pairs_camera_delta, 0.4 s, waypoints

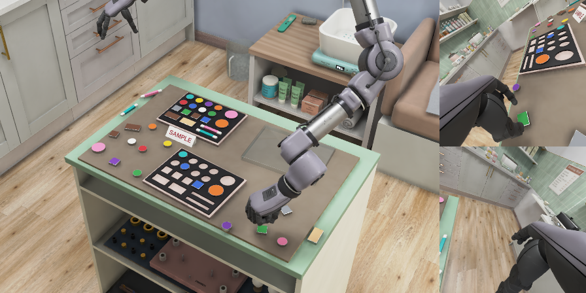R -357 -402 2020, 0 76 65, -96 19 -22, 96, tips 15 -12 123, 26 105 124, 5 106 125, -16 106 122, -40 102 103. L 116 199 1557, 0 76 65, 100 -4 5, 21, tips 15 -22 124, 23 -71 125, 5 -44 74, -11 -40 66, -27 -37 59. Base. Camera 1222, 0 -76 -65

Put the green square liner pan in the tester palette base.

R: position x=+0 y=+0 z=+0 | L: position x=+1 y=+22 z=+14 rotation rx=-0.1 ry=-0.4 rz=-0.3 grip=-1 thumb thumb_x=+0 thumb_y=-1 thumb_z=+0 index index_x=+0 index_y=+1 index_z=+0 middle middle_x=+0 middle_y=+0 middle_z=+0 ring ring_x=+0 ring_y=+0 ring_z=-1 little little_x=+0 little_y=+0 little_z=+0 | base forward=+0 left=+0 turn_left=+0.0
